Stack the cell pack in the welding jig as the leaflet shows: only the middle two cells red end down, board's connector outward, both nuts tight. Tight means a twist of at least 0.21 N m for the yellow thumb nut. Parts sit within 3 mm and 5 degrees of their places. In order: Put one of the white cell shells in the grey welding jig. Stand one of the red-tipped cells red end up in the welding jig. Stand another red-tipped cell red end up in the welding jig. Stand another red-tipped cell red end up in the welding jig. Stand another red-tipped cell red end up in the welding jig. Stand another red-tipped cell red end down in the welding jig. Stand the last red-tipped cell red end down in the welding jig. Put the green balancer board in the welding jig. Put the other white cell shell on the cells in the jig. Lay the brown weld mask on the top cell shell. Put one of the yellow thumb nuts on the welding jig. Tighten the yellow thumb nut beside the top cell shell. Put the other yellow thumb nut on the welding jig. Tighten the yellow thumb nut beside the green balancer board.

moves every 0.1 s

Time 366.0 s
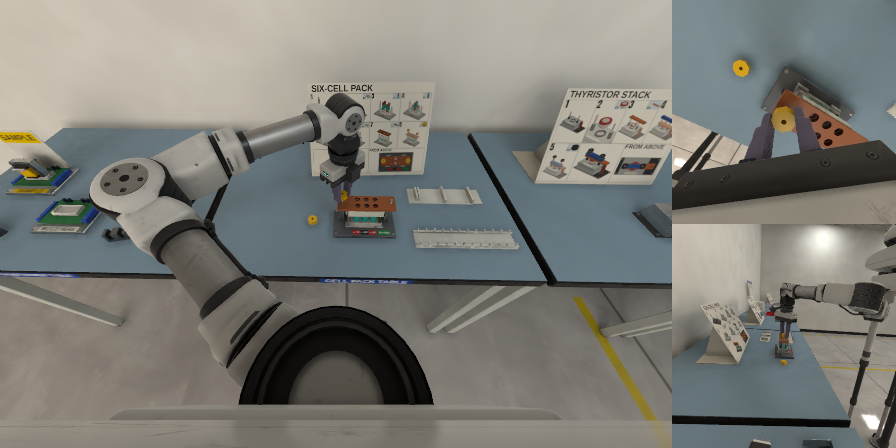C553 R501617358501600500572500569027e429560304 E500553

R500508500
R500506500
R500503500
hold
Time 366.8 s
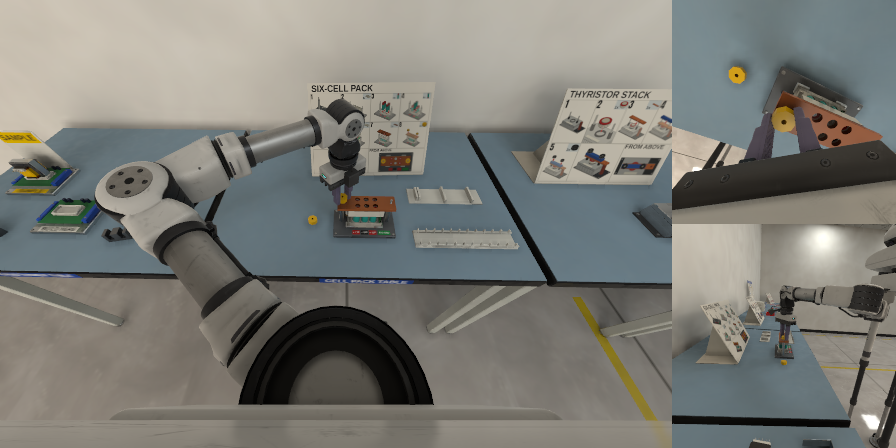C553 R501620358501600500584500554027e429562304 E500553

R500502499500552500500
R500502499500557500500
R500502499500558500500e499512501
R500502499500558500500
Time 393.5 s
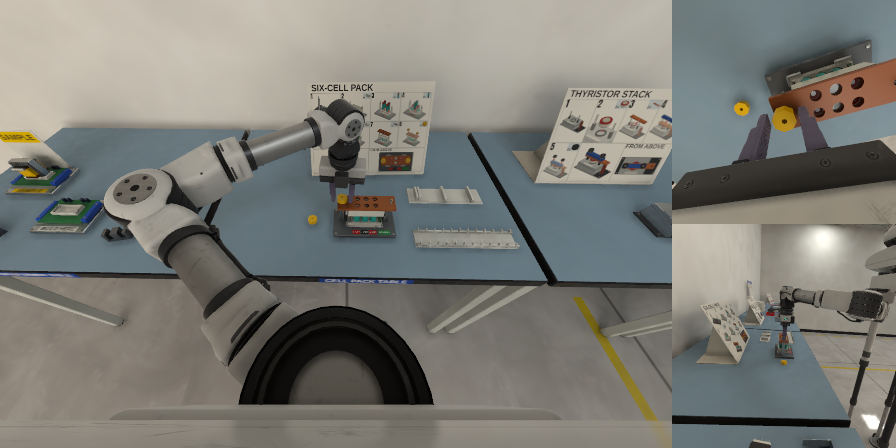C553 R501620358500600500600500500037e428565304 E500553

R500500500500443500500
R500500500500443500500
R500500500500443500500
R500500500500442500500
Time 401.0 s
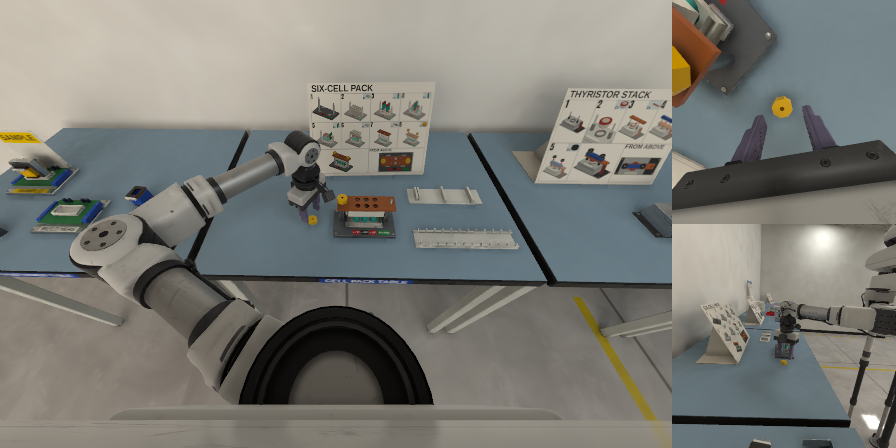C553 R478637358500600500447500415048e418575291 E500553

R502514501
R501518500
R501516500
R501510500500501500460
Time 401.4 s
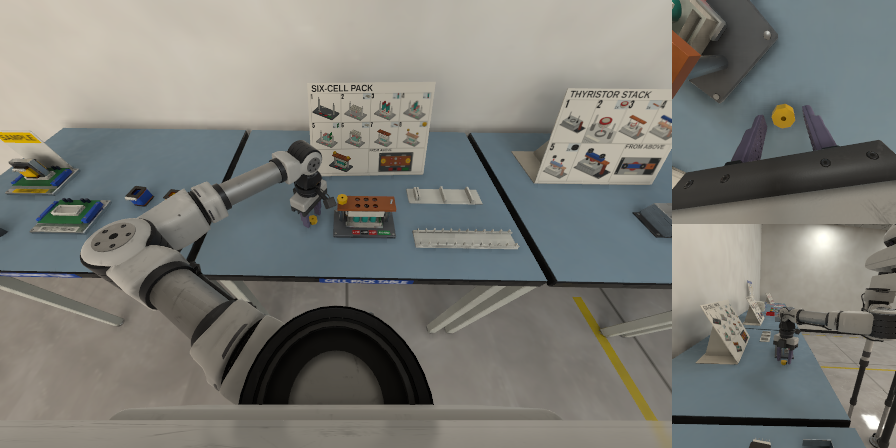C553 R478643358500600500447500415048e418578291 E500553

R500505500500501500460
R500503500500500500460
hold
R500500500500500500460
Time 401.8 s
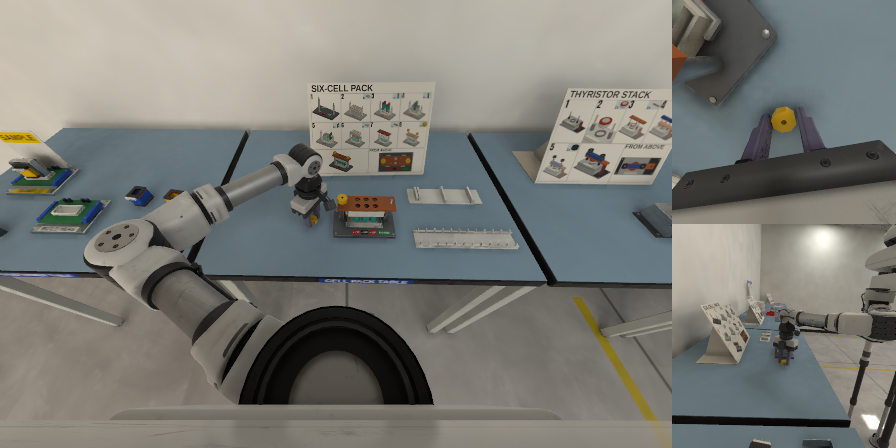C553 R478645358500600500447500415027e418579291 E500553

hold
hold
hold
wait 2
R500493500
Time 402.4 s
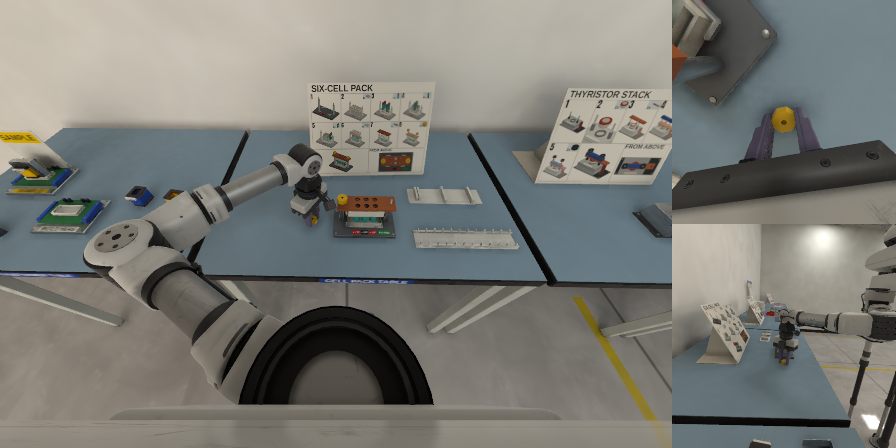C553 R478645358500600500447500415027e418579291 E500553

R501485500500497500500
R506471496500485500500
R511460492500470500500
R516452488500457500500
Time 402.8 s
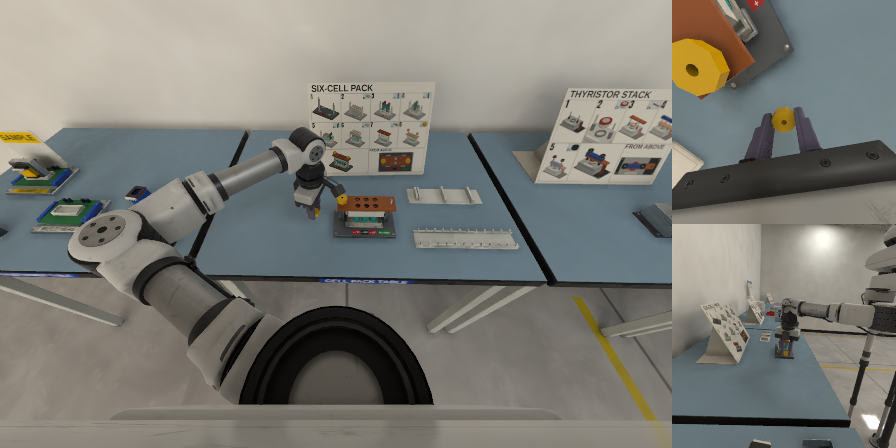C553 R481631356500600500474500404027e418573291 E500553

R519451485500451500500
R525456481500448499500
R531464477500446499500
R538475476499446499500
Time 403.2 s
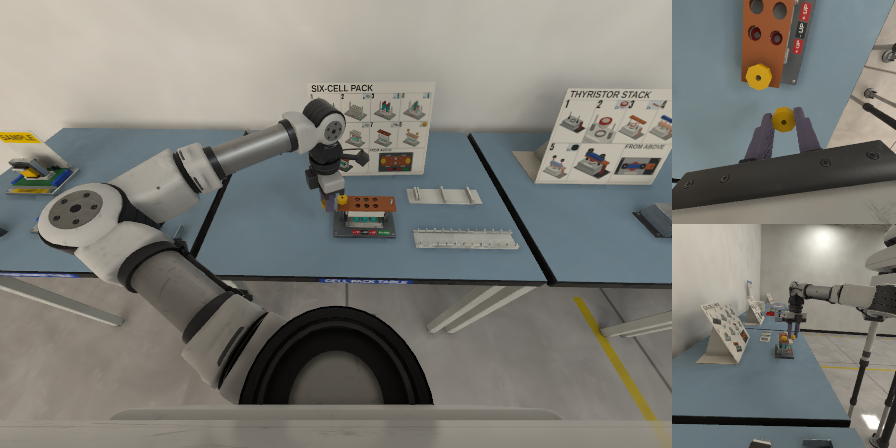C553 R492614347500600500547500412027e420561292 E500553

R544484480499446499500
R548491494499446499500
R551495508500447500500e534480535
R552498519500447500500
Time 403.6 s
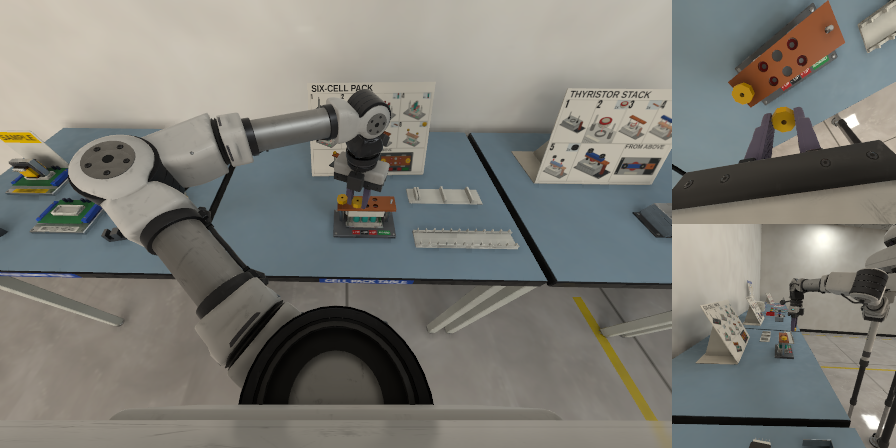C553 R513610346500600499595500470027e431551303 E500553

R552499523500447499500
R549499524500450499500
R543500522500456499500
R532500517501467500500
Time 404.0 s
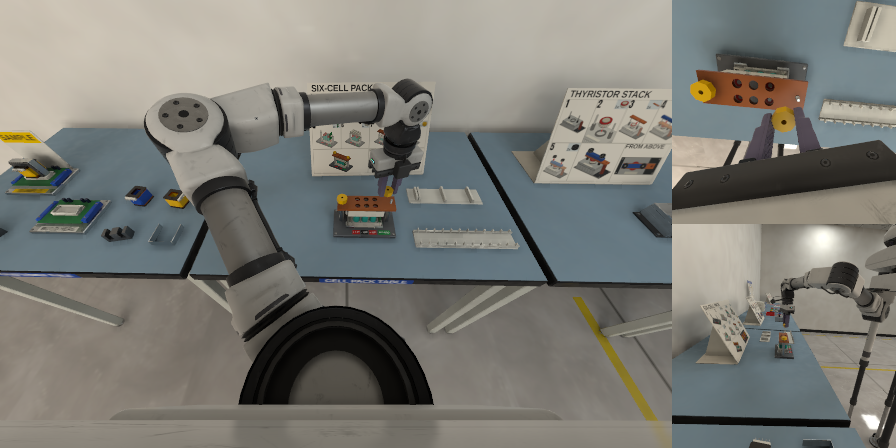C553 R532610355500600499593500536027e449545316 E500553

R520500510501479500500e517503512
R509500505501490500500e506508507
hold
hold
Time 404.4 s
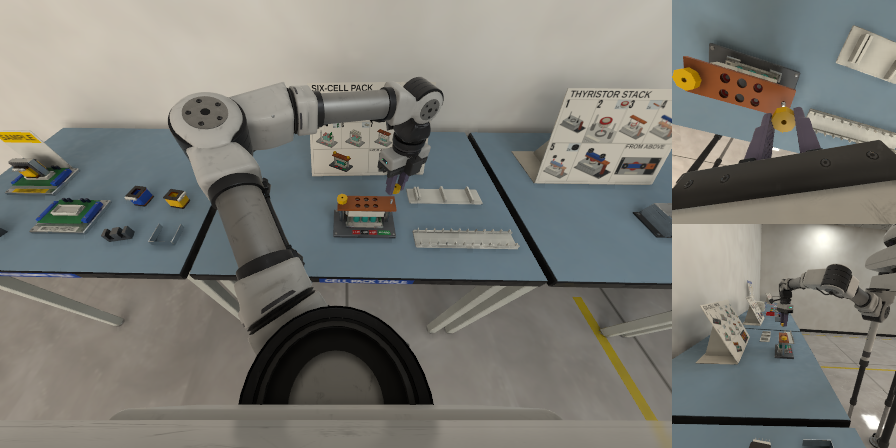C553 R536610357500600500587500549027e454546320 E500553

hold
R500505499499500500500
R500511499
R500516499
R500518499
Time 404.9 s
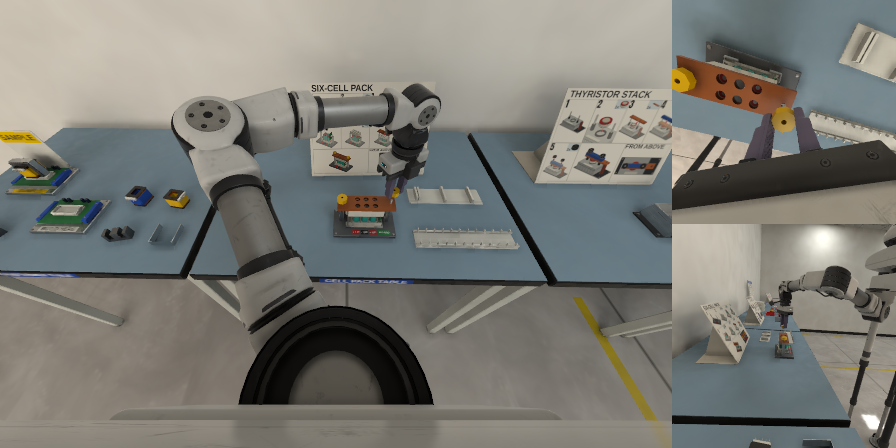C553 R536614357500600499587501549027e454548320 E500553

R500515499500500499500
R500511500
R500508500
R500507500
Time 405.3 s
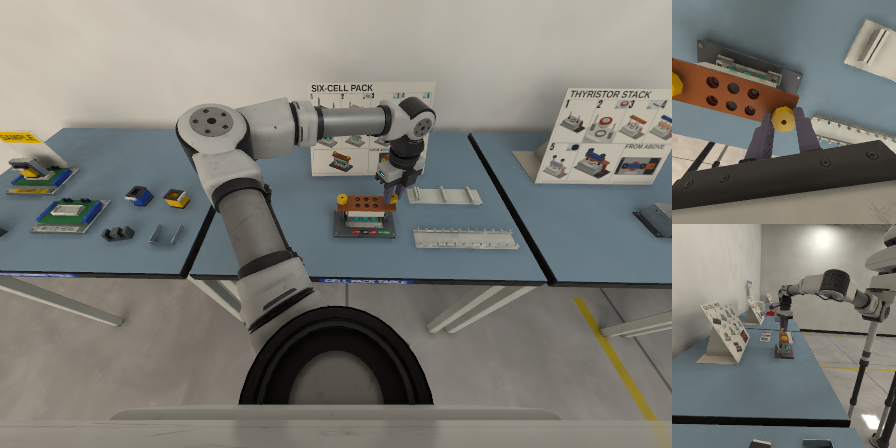C553 R536619357501600499587500549027e454550321 E500553

hold
R500501499
hold
hold
R500501499500514500500
